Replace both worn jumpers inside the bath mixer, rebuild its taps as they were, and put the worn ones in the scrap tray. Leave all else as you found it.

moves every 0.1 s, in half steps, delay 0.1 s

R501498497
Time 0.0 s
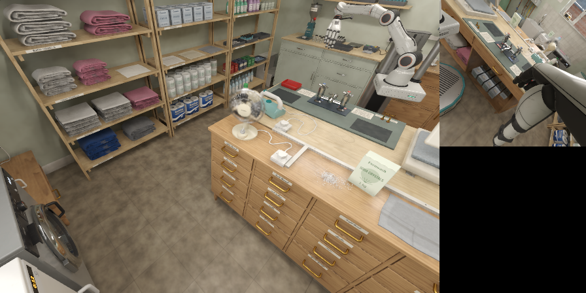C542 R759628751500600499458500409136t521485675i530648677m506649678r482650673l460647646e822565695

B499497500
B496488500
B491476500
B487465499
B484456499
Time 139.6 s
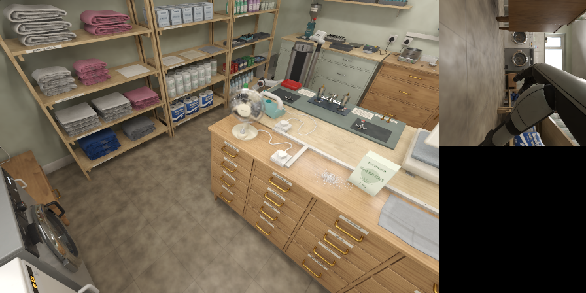C542 R541882824416553489492466406136t548458663i533656673m507578638r484569627l467564610e635763842

R484516401483504479500t504500499i501507497m500504504r500503504l500502503
R486516402483504479500t504500499i501507497m500504503r500503504l499502503
R490514401483506479500t504499498i501507496m500504503r500504504l499502503
R495514403483506479500t502500499i500505497m500504503r500504503l498502503
R500516399485506478500t502500500i500504498m500504503r500504503l498502503
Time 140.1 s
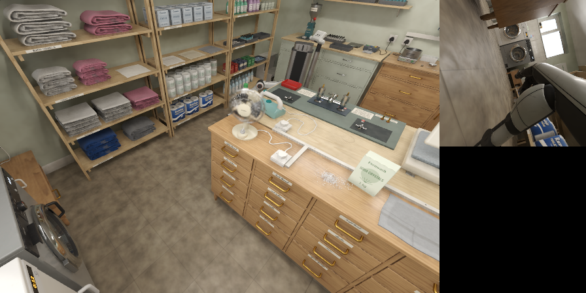C542 R536888797427566483478454414136t556456660i533668668m507584644r484574634l466567615e628763825

R505518401485506478500t502500500i500507496m500504503r500504503l499502503
R508516402485506478500m500505503r500504503l498502503
R511514405485506478500t503499499m500505503r500504503l498503503
R517514403487506479500t503500499m500505503r500504503l499503503
R521516403487506477500t503499499i500503498m500505503r500504503l498503503
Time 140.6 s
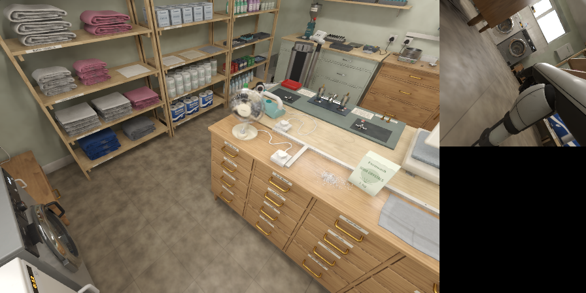C542 R538893770442578477462449423136t559457660i533673665m507591649r484581638l463570620e624763808

R525516406487506477500t503499498m500505503r500504503l499503503
R528516409487506477500t502499499m499505503r499504503l499503503
R531514412489506479500t503498498m499505503r499504503l499503503
R532514418490506480500m500505503r500505503l499503503
R528510435491506484500t506500498i501503498m500505502r500505503l499504503
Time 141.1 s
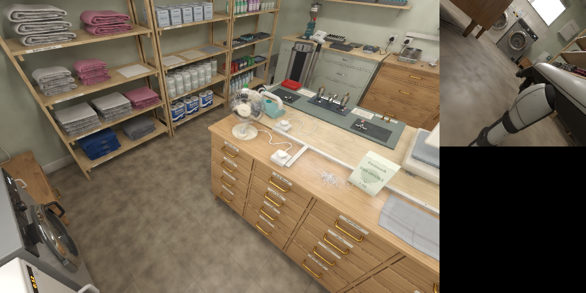C542 R545899744459586470446450432136t564456658i533673665m507599654r483587643l462575625e624763791

R525508449493504488500t507500497m500505502r500505503
R515504468495502493500t506500498m500505502r500505503l499504502
R508502484498502496500t502500499m500506502r500505502l499504502
R503498492499500498500t502500500m500506502r500505502l499504502
Rm500506502r500505502l499504502
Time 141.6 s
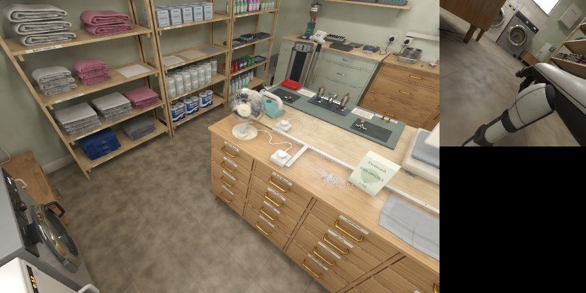C542 R551901731467588467438453437136t572456656i534673665m507607657r483595648l460581629e625763783

Rm500506502r500505502l499504502
Rt504498497m500506502r500505502l499504502
Rt506498496m500506502r499505502l500504502
Rm500506501r499505502l500505502
Rt504500498m500506501r499506502l500505502
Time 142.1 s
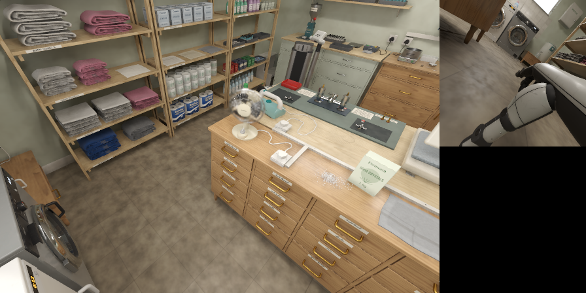C542 R551901731467588467438453437136t577457655i534673665m507617661r483603651l459587632e625763783

R499496503t503501500m500506501r500506502l500505502
Rm500506501r500506501l500505501
Rt502500499m500506501r500506501l500505501
Rt506496495m500506501r500506501l500505501
Rt504496495m500506501r500506501l500505501
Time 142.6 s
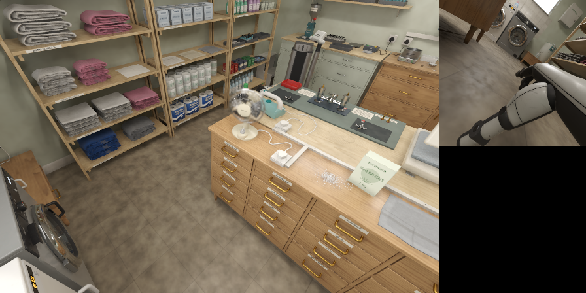C542 R551901731467588467438453437136t582461655i534673665m507626662r482612654l459595635e625763783

Rt502497497m500506500r500506501l500505501 B500497500
Rt503496496m500506500r500506501l501505501 B501491500
Rt502499499m500506500r500506501l501505501 B503482500
Rt504500498m500506500r499506501l501505501 B504473500
Rt506498496m500507500r499506500l501505500 B505465500
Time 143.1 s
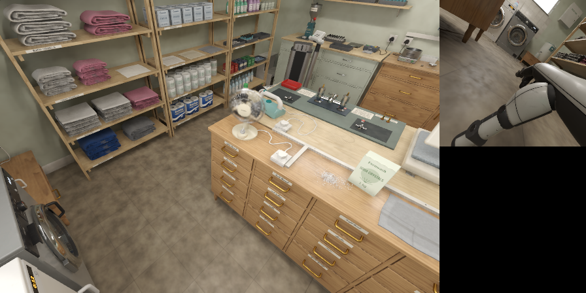C542 R547901732467588467438453437136t589460651i534673665m506636663r482622656l460603636e621763784

Rm500507500r499506500l501505500 B506457499
Rt505497495m500506500r500506500l501505500 B507450499
Rt505495494m500504500r500506500l501505500 B508444499
Rt505495494m500503501r500505500l501505500 B509440500
Rt506498495m500502501r500504500l500505500 B510436500
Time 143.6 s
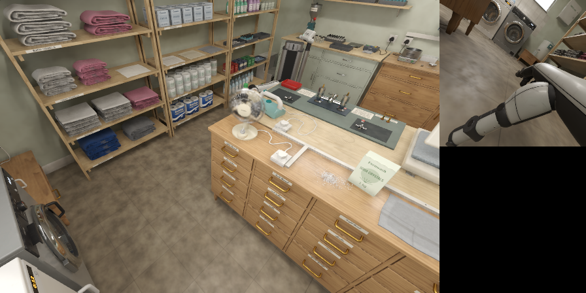C542 R523901740467588467438453437136t597462648i534673665m506645663r481631656l461611637e597763791

Rt506497494m500502501r500503501l500505500 B510433499
Rt506496493m500502501 B509432499
Rt507497493m500502501r500502501l500503501 B509432499
Rt507499494m500502501r500502501 B510435499
Rt507500494m500502501 B510437499
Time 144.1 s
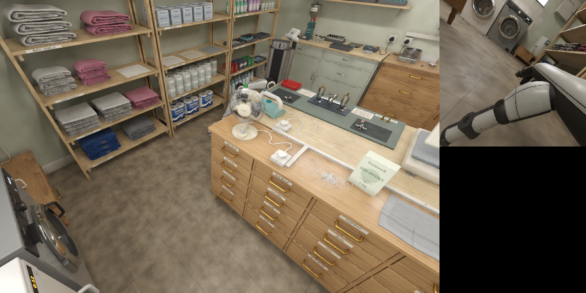C542 R488901751467588467438453437136t607462641i534674665m506649665r481636657l461617637e562763802

Rt506499494m500502501r500502501l499502501 B509441500
Rt505500495m500502501r500502501 B507447500
Rm500503501r500502501 B506453499
Rt503501498r500502501l500502501 B506459499
Rt502501500i500503498m500503500r500502501 B505467500
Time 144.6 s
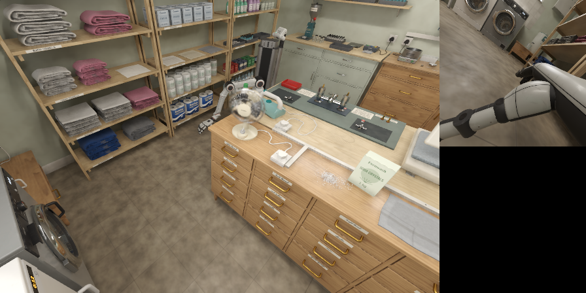C542 R457901760467588467437453437136t617463633i534674665m506653666r481639658l460620639e532763811

Rt502501500m500503500r500502501l500502500 B504477500
Rt503500497r500502501l500502500 B502486500
Rt504495493i500503498m500502501r500503501 B501494500
Rt505495492m500502501 B502498500
Rt504498495r500503500l500501501 B505499500
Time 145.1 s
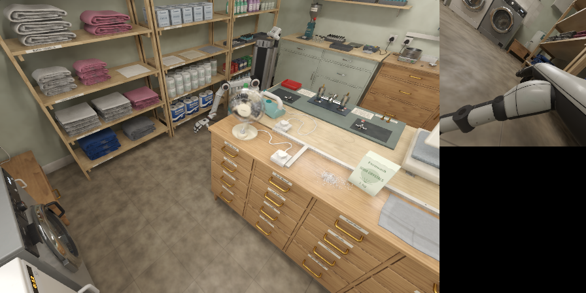C542 R446901764467588467437453437136t622468633i534675664m506657667r481643660l460623639e520763815

Rt504497493i500503498m500502500r500503500l500501501 B510497500
Rt506496491m500503500l500502501 B514495500
Rt505497492r500502501l500502500 B517493500
Rt502498496i500503498r500502501l499502500 B521492499
Rt503496493m500502501l499502500 B525491499
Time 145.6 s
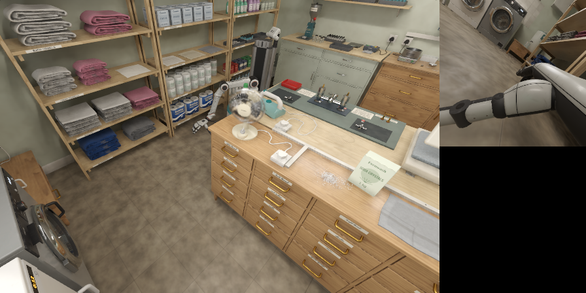C542 R442901759467588467437453438136t631472626i534677662m506661668r481647660l460626640e516763810

Rt504500495i500503498r500502500 B528490500
Rt503501497i500503498m500502500r500503500l500502500 B531488500
Rt504502496m500503500 B536486499
Rt504501495i500503498 B539486499
Rt503501497i501503498r500502500l500501501 B541485499
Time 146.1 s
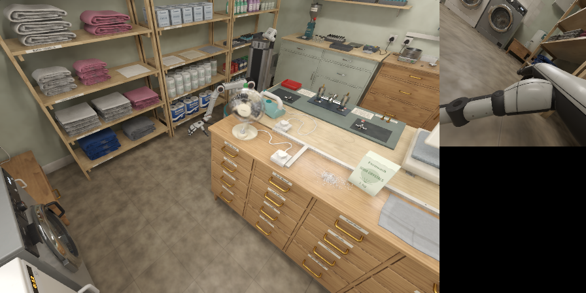C542 R429901748467588467437453438136t636470619i534681660m506664668r480651661l459628640e504763798

Rt502501499m500502500 B545483499
Rt502501498i500502498m500502500l500501501 B547482499
Rt504501494i500503498m500502500r500502500l500502500 B551481500
Rt504499492i500503498m500502500l500503500 B554481499
Rt503500496m500502500 B556480499
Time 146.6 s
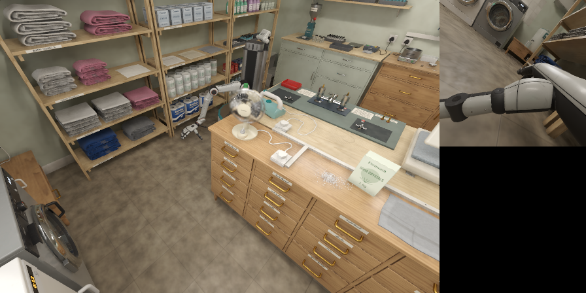C542 R410901729467588467437453438136t641473614i534683659m506667668r480653661l459630641e484763780

Rt502501499i501502498m500502500r499502501l499502500 B558479499
Rt501501499m500502500l499502500 B560478499
Rt501498495i500503498m500502500 B562477499
Rt502496495i500503498m500502500r500503500l500502500 B564476499
Rt501499498m500502500 B565475499
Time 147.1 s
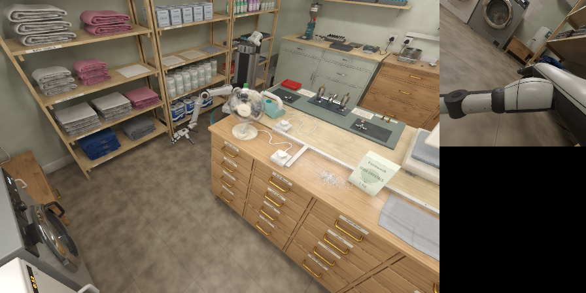C542 R385901706466588467437453438136t645476609i535684658m506670668r479656662l458634641e459763756

Rt501499498i500502498m500502500r500503500l500502500 B566475499
Rt501497495m500502500r500503500 B567475499
Rt502499496i500503498m500502500l500502500 B568475499
Rt502500497m500502500r500503500 B570474499
Rt501501498m500502500r500503500l500502500 B570474498
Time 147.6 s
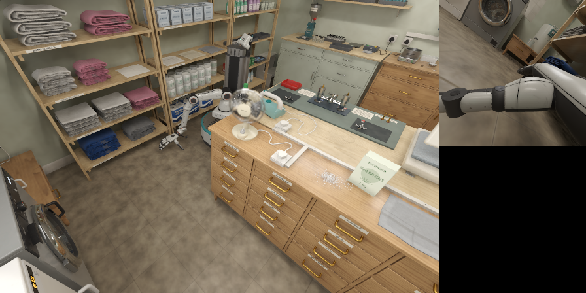C542 R356901679466588467437453438136t648476605i535686656m506674668r479661662l458636641e431763729

Rt503501494i500502498m500502500 B570474498
Rt502500495i500501499m500502500r500503500l499502500 B569475499
Rt501501499m500502500r500503499 B570474499
Rt502502499i500499500m500502500r500503499l500502500 B571474499
Rt501501499i500499501m500502500r500503499l500502500 B569474499
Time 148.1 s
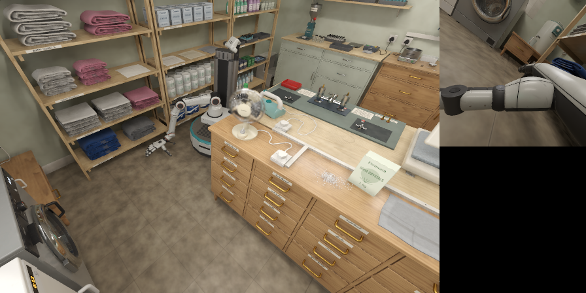C542 R326901651466588468436453439136t651478600i535689653m506677668r479666662l457639641e401763701

Rt501499498m500502500r500502500 B568475499
Rt501499498m500503499l499502500 B566476499
Rt501500498r500502500 B566476499
Rt502500494i500501499m500503499l500502500 B565476499
Rt502499494r500502500l500502500 B564476499
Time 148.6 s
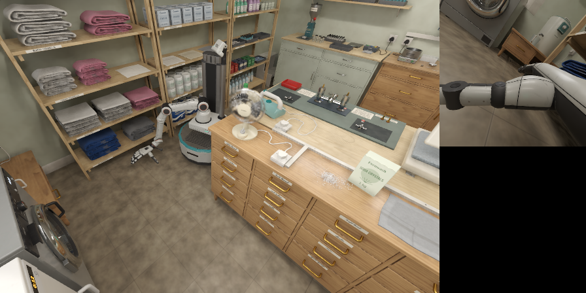C542 R297901625466588468436453439136t654481600i535688654m506681667r479669661l457642641e372763674

Rt501499498r500502499 B562477499
Rt501500498i500499500m500502500r500502499l499502499 B559478499
Rt501500498r500503499l499502499 B556479499
Rt502499493m500502500r500502500 B553480499
Rt501500497i500499502m500502499l500501500 B551481499
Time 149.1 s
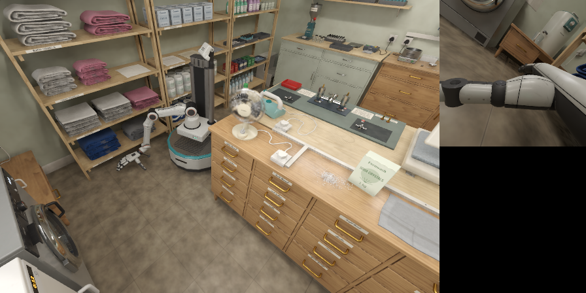C542 R270901601466588468436453439136t656481594i535688654m506684667r479673660l456645641e346763650

Rt502501497i500498502m500503499r500502500l500501500 B548482499
Rt501501499i500499501 B547483499
Ri500501499r500503499l500501500 B544484499
Rt502501494m500502500r500503499l500501500 B540485499
Rt502501496l500501500 B537486499
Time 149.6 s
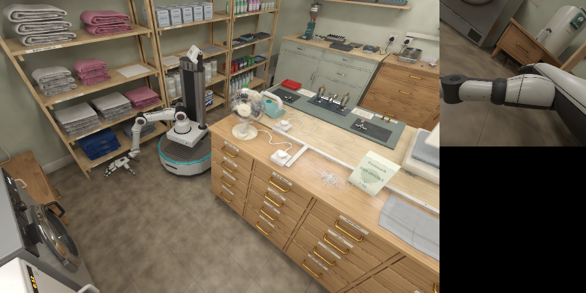C542 R249901582466589468436453439136t658483590i535687655m506688666r479676660l456647640e325763631

Rt501500498m500502499r499503499l500502500 B534488500
Rt501500498m500503499r499503499 B530489500
Rt502501495l500502499 B526490499
Rt503502494m500502499r500503499l499503499 B522491499
Rt503502494m500503499r500503498l499503499 B519493500
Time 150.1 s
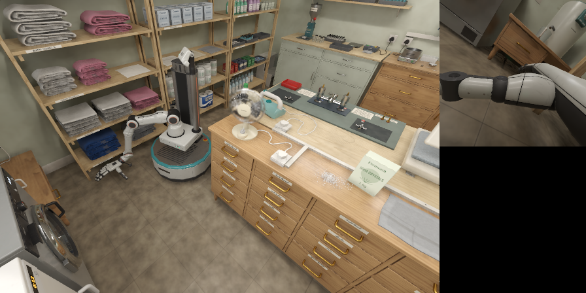C542 R235901570466588468435453440136t661485584i535688654m506692665r478681658l456650640e311763618

Rt502502495r500503498l500503499 B515495500
Rt501499494m500503499r500503498l500504498 B511496500
Rt501498495m500503498 B507497500
Rl500503498
Rt501500498r500501500l500503499
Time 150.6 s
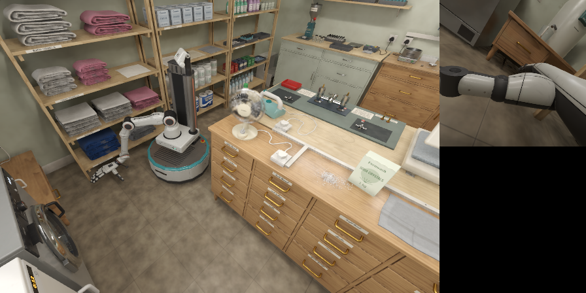C542 R229901564466588468435453440136t665489577i535688654m506696663r478686655l455656637e305763613

Rt501499495
Rt501499494r500501499l500502499
Rt501499493r500502499l500504497
Rt502501494
Rt501501498
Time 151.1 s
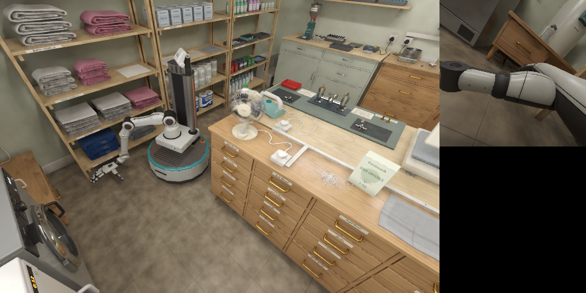C542 R229901564466588468435453440136t667491571i535688654m506698662r478687655l455660635e305763613

Rt501500498r500501500l500502499
Rt502500492
Rl499502499
Rt501496491l499503498
Rt501502498i500502499
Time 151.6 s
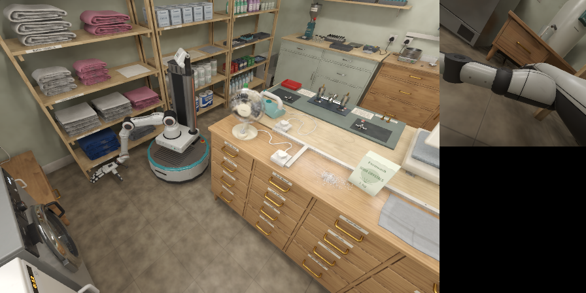C542 R229901564466588468435453440136t671503568i535688654m506698662r478690654l455664633e305763613

Rt498539513i501506494m500505497r500502498
Rt477588528i502507493m500512491r499507494l497502498
Rt437620535i503511488m500516487r498511489l493504495
Rt409606526i502508492m500515486r498512488l490509489
Rt426563512i501508491r498509490l492506492
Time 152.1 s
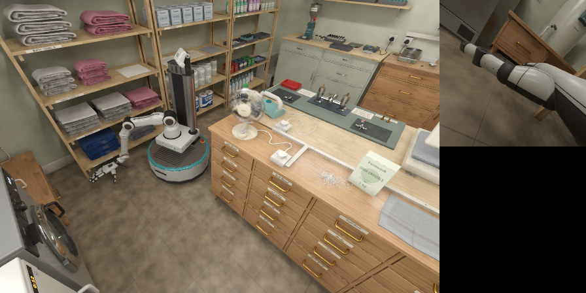C542 R229901564466588468435453440097t653585593i537696646m506709653r477696648l451668630e305763613

Rt459525502
Rt489505501i500496503m500499501l499501498
Rt501498503i498468519m500480516r501492507
Rt507494504i496437519m501443526r503463522l502486509
Rt505494505i496429508m501423513r505432520l506457514
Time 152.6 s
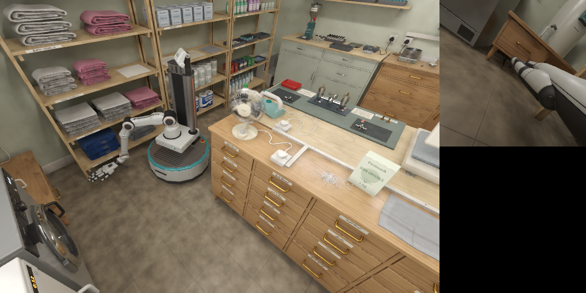C542 R229901564466588468435453440036t581646607i537693647m506713650r475704640l445670627e305763613

Rt506494504i497448494m501431499r505428503l509440508
Rt507494503i499475493m500461492r503447490l508446492
Rt505496501i500491496r501473490
Ri500496497m500492496
Ri499498502m499497501r500497502l498497501
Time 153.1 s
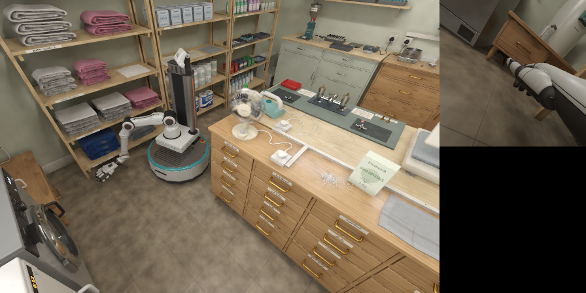C542 R229901564466588468435453440000t590637613i533617652m507624662r481615651l454601632e305763613

Ri498498502m499497502r502497502l499498501
Ri498498502m500506501l501498501
Ri499497502m500506501r501506501l501498501
Ri500500502m500506501r499506501l501505501
Rm500506501r499506501l501505501
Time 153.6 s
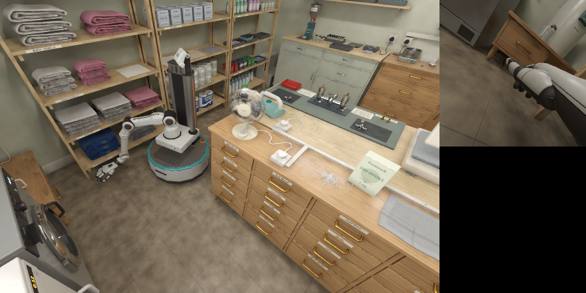C542 R229901564466588468435453440000t591636613i531613653m506625662r483611652l455597632e305763613

Ri500503501m500506501r499506501l501505501
Ri500502501m500506501r500506501l501503501
Ri500502501m500506500r500506501
Ri500501501m500506500r500505501l500502501
Ri500501501m500507500r500504501l500502501
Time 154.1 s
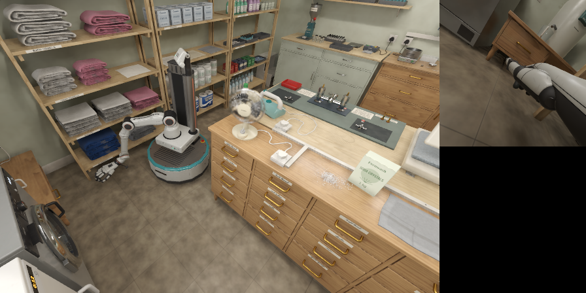C542 R229901564466588468435453440000t591636613i531616656m506634664r482622654l456603634e305763613

Ri500501501r500503501
Ri500501501m500504501r500503501l499502501
Ri500501501
Ri500501501m500502501r500502501
R500500500i500502501m500502501r500502501l500501501
R500510500i500502501m500502501e500512500
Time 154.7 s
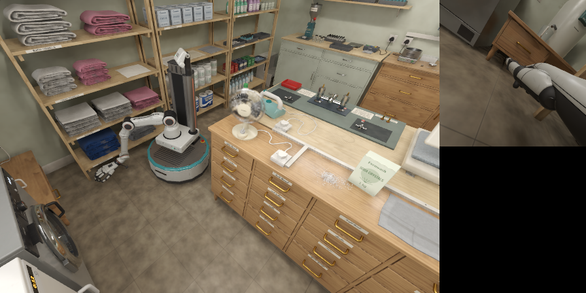C542 R229901564466588468435453440000t591636613i531618658m506642665r482628656l455606635e305763613

R500526500m500502501r500502501l500501501e500530500
R502542499i500501501m500502501l500501501e500544500
R500548500i500501501m500502501r500502501l500501501e500550500
R500546500i500501501m500502501r500502501l500501501e500548500
R498534501i500501501m500502501l500502501e500538500
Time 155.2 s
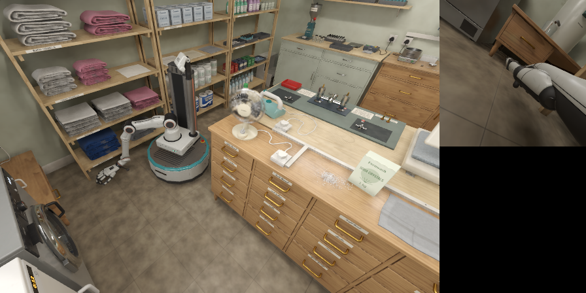C542 R229912564466589468435453440000t591636613i531621659m506646667r482631658l456608637e305772613

R500524500i500501501m500502501r500502501e498526501
Ri500502501m500502501l500502501
Ri500502501m500503501r500502501
Ri500502501r500502501l500501501
Rm500503501l500502501
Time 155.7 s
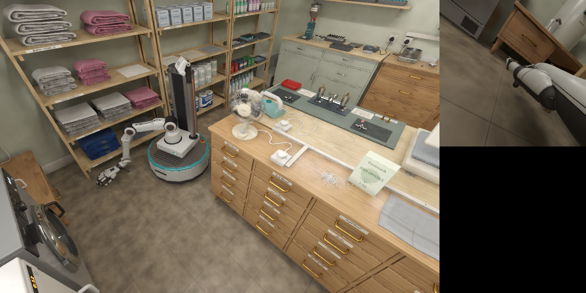C542 R229916564466588468435453440000t591636613i531623661m506650668r481634659l456611638e305778613

Ri500502501m500503500r500502501
Rm500503500r500502501
R506498500500496500500m500503500l498501501
R517498500498492501500i500502501m500502501r500502501l497501501
R538498498498484501500r500502501l497501501
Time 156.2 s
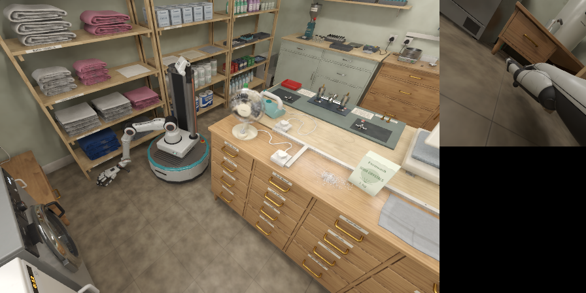C542 R230916564466588467437453438000t591636613i531625662m506654669r481637660l454613640e305778613

R557498496498476501500m500502501r500502501l496501501
R569496496496470502500i500502501r500502501
R580498500494466500500m500502500r500502501l497501501
R581498504494464500500m500502500r500502501l499502501
R587498508496464500500i500502501m500502500r500503501l501502501
